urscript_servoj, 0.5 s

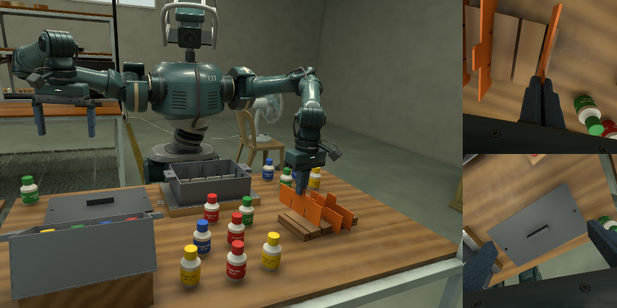R joints 144 74 -128 104 -74 102 -137, 388 -412 275, 0 -1 -100, -29 -96 1, 110. L joints 104 21 -121 61 -65 76 41, 592 179 131, -1 0 -100, 13 -99 0, 2. Torso joints 409. Base. Camera 1243 -317 492, -87 37 -32, 37 93 6
servoj([2.5201, 1.2951, -2.2318, 1.8090, -1.2932, 1.7795, -2.3902]) # right
rq_move(0) # right
servoj([1.8215, 0.3668, -2.1053, 1.0683, -1.1373, 1.3219, 0.7144]) # left
rq_move(251) # left
set_torso([0.409])
set_base([0.000, 0.000, 0.0000])

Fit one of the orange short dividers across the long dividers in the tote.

servoj([2.5193, 1.2955, -2.2322, 1.8093, -1.2938, 1.7786, -2.3903]) # right
servoj([2.0243, 0.4645, -2.0628, 1.4417, -1.1248, 1.3753, 0.9282]) # left
rq_move(255) # left
set_base([0.000, 0.000, 0.0001])
